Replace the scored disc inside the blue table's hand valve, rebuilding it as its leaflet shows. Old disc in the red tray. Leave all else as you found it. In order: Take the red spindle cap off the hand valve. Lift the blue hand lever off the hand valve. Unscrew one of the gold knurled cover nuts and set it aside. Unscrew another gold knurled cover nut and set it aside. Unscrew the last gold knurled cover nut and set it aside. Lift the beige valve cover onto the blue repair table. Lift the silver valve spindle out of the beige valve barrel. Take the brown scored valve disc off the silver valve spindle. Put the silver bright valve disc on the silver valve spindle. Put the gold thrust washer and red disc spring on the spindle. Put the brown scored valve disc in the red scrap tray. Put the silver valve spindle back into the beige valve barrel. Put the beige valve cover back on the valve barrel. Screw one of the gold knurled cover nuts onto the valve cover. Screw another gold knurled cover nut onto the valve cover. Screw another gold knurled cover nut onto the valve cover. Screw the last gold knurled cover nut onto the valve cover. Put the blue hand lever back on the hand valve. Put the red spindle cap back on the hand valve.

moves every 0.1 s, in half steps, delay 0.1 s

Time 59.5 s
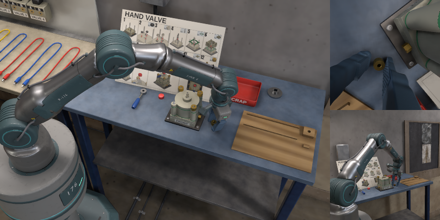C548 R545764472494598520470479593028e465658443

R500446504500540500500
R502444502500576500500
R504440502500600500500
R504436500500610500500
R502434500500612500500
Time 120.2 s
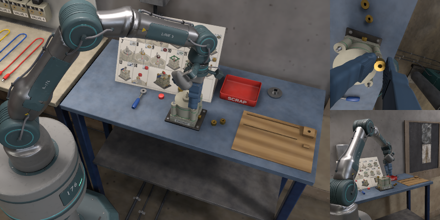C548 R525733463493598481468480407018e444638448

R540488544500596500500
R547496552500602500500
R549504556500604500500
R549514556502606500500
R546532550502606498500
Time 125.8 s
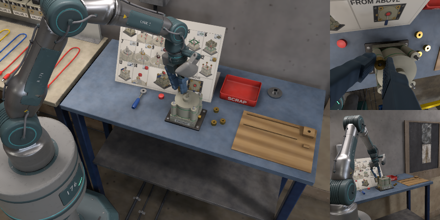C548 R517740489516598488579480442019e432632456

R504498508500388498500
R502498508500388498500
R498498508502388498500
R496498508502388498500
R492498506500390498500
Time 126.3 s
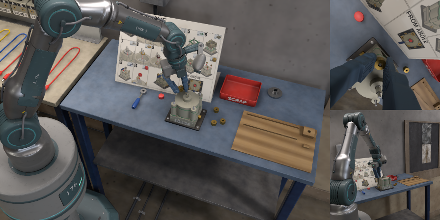C548 R518740491519598507592480534018e430629451

R490498506500388498500
R488498505500384498500
R486498503502380498500
R484498501502378498500
R484498497502378500500
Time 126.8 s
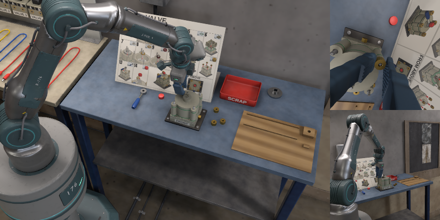C548 R516740493504598520519480596018e435631449

R484498495502378500500
R484498491502378500500
R485498489502378500500
R487498487500378500500
R491498484500380500500
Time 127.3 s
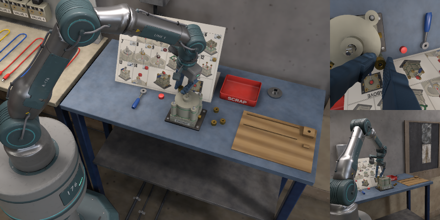C548 R513740493484598513423480560018e442637452

R493498484500380500500
R497498484500378500500
R499498484500378500500
R503498484500380500500
R505498486500380500500
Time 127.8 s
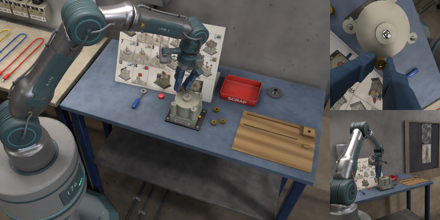C548 R512740490482598492411480459018e444640457

R508498490498380500500
R510498492498380500500
R512498495500380500500
R512500497500392500500
R506500500500434498500
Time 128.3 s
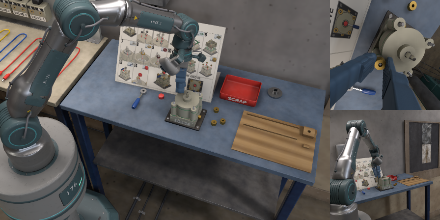C548 R514740488499598480496480402018e439637459

R502500500500476498500
hold
hold
R500500500500502500510
hold
hold
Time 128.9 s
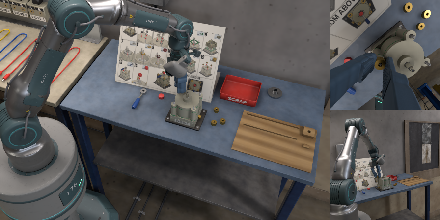C548 R515740488505598480525480405018e436635459

hold
R496496500500504500500
R494490496500518500500
R492486494500540500500
R488486495500574500500
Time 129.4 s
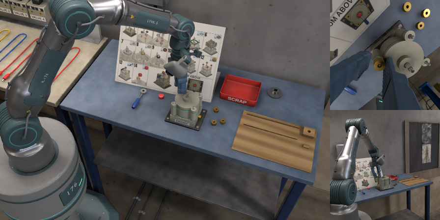C548 R516740488504598480520480404028e437636459

R484494499500602500500
R484498503500614500500
R484496507500616500500
R484496509500616500500
R488496511500616500500
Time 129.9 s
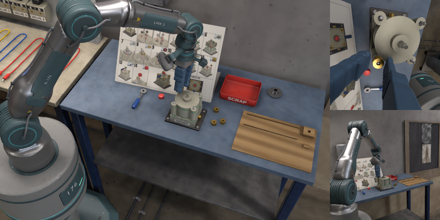C548 R512738488488598484440480423028e441639458

R491498512502618502500
R495498514502618502500
R497496514500616500500
R501496514500616500500
R503496514502616500500
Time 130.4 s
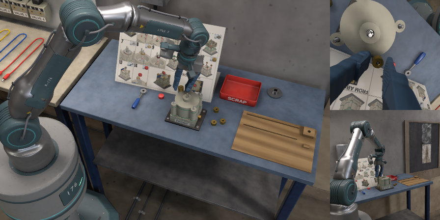C548 R511738492479598503403479515028e443639455

R507498512502616500500
R510496510500618498500
R510496508500618500500
R512496503500616500500
R514498499500616498500
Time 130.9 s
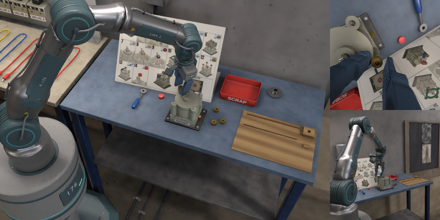C548 R513738495493598519467479592028e438634450

R512496497500616498500
R510496494500616500500
R512496489500616500500
R509498488498614500500
R505498488498612498500
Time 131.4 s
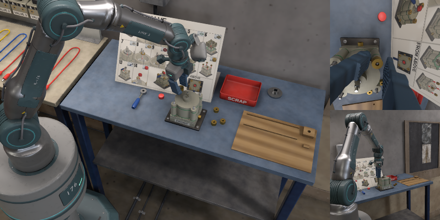C548 R517738494513598516564479574028e431630450

R503496486498612498500
R501496484500612500500
R499498484500612500500
R495504486498598500500
R490510490498578500500
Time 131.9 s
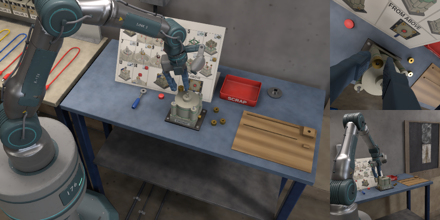C548 R519738490520598498597480485028e430630453

R492510492500548500500
R496502496500520498500
hold
hold
R496498500500500500471
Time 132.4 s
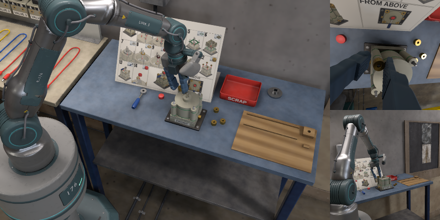C548 R518740489519598490584479450028e432631455

hold
hold
R498498498
R498498498500496500500
R500498502500462502500
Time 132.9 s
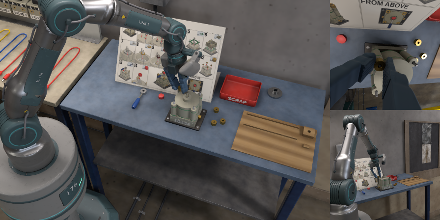C548 R518740489518598489584479450019e432631456

R500498506500418502500
R500498510502392500500
R498498510502386498500
R496498510500388498500
R494498510500388498500
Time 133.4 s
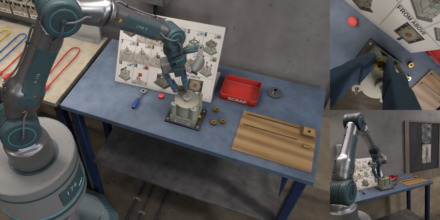C548 R518740491520598504597480516019e430630452

R492498508502390498500
R490498508502390498500
R488498507502388498500
R486498505502384498500
R486498503502384498500
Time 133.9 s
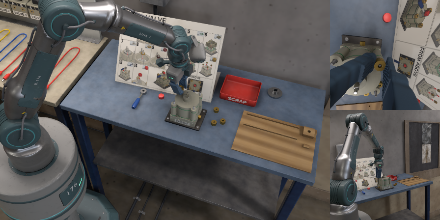C548 R516740493508598519539480590019e433631450

R486498501502384500500
R486498497502382500500
R486498495502382500500
R488498493502384500500
R490498490502384500500
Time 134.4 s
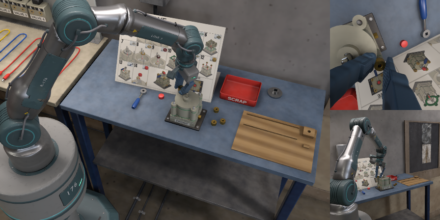C548 R513740493488598516440480578019e440636451

R492498490502382500500
R493498488500382500500
R495498488500384500500
R497498488500384500500
R500498490500384502500
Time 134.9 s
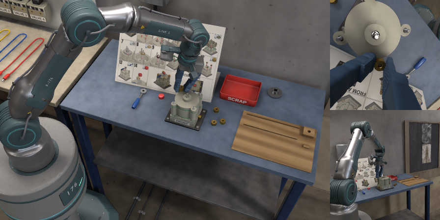C548 R512740490480598497403480486019e444640456

R502498490500384502500
R504498492500384500500
R506498494500382500500
R506498496498382500500
R506498498498384500500
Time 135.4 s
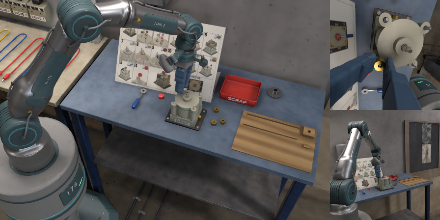C548 R514740488493598482464480409019e441638459

R504498500498410500500
R500498500498454500500
R496498498498486500500
hold
hold
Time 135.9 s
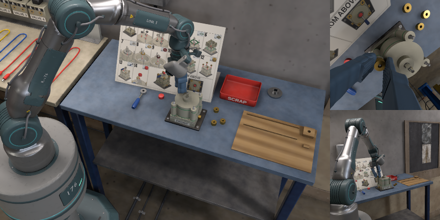C548 R516740488506598480525480405018e436635459

R494498498500500500510
hold
hold
R496498500498502500500
R496498500
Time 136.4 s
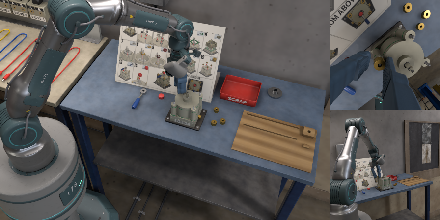C548 R515740488506598481525480405029e436635458

hold
R496494498500508500500
R496488496500524500500
R494486494500552500500
R488490497500586500500
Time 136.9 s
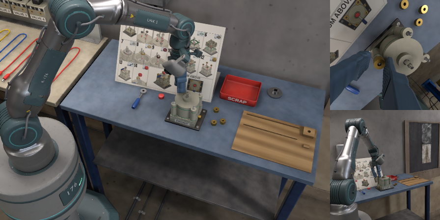C548 R515739488503598479513479403029e437635459

R484496501500608500500
R482498505500616500500
R484498507500618500500
R486496509502618500500
R489496513502616500500
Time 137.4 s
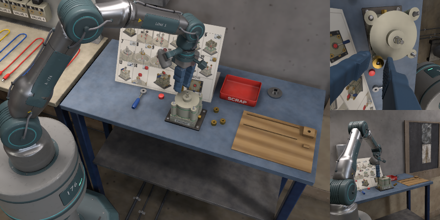C548 R512738489485598486426479436029e442639458

R491496512502616500500
R495498514500616502500
R499496514500616502500
R503496514500616500500
R505496514502618498500
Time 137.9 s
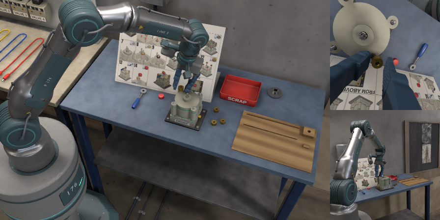C548 R511738492480598507408479533029e443638454

R507498512502618498500
R510496508502616500500
R512496505500616500500
R514496501500616500500
R512498499500618500500
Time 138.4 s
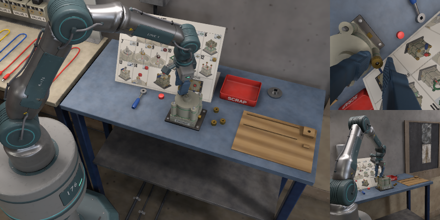C548 R514738495496598520485479597029e437633450

R512498495500618498500
R512496493500616498500
R510496490500614498500
R507498488498612500500
R505496486498612500500
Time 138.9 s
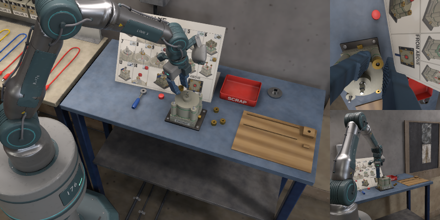C548 R518738493516598514576479561029e431629450

R503496484498612500500
R499496484500612498500
R497500484500606498500
R493506488500590500500
R492510492498568500500
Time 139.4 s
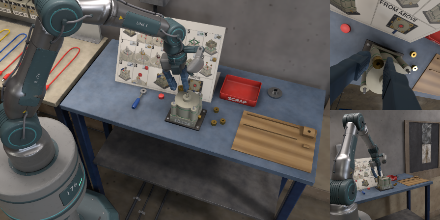C548 R518738490520598495593479471029e430630453

R494508496498538500500
R496500498
hold
hold
R498498498500498500471
hold
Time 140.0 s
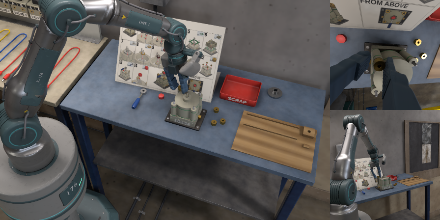C548 R518740489518598489584479450029e432631456

hold
hold
R498498500500486500500
R500498504502444500500
R500498508502406500500
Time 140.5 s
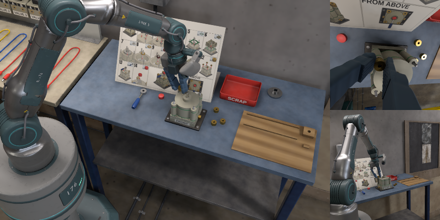C548 R518740489519598490586479454019e432631455

R498498510500390500500
R496498510500388498500
R494498510500388498500
R492498510500388498500
R490498508500388498500
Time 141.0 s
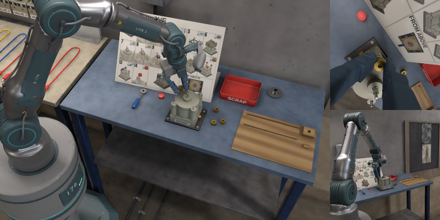C548 R518740492518598509589479542019e430629451

R488498507502390500500
R486498505502388500500
R486498503502384498500
R486498501502384498500
R486496499502384500500
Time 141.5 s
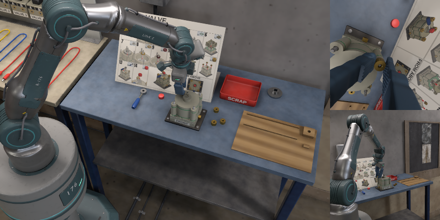C548 R515740494502598520510480597019e435632449

R486496495502384500500
R488496493502384500500
R490496490502384500500
R490496490502384500500
R493496488502384500500
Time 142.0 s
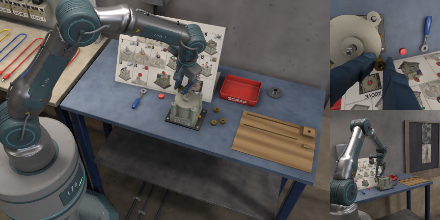C548 R512740492483598512421480557019e442637452

R495496486500384500500
R497496486500384500500
R499496488500384500500
R503496488500384500500
R506498490500384500500
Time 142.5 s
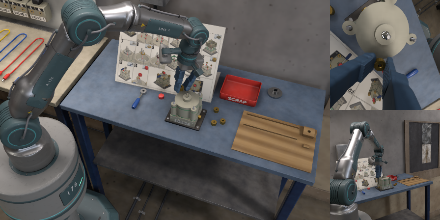C548 R512740489482598491411480459019e444640457

R506498492500384500500
R508498494500384500500
R508498496500384500500
R508498498498388500500
R504498498498426500500
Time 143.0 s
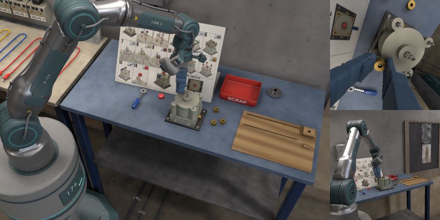C548 R515740488499598480492480402019e439637459

R500498498498470500500
hold
hold
R496498498500500500510
hold
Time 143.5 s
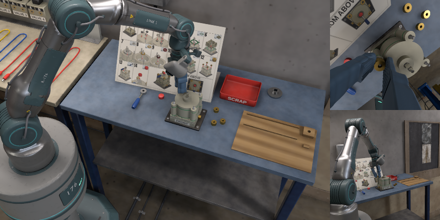C548 R516740488505598480525480405019e436635459

hold
hold
R498496500500502500500
R496490496500514500500
R494484494500532500500
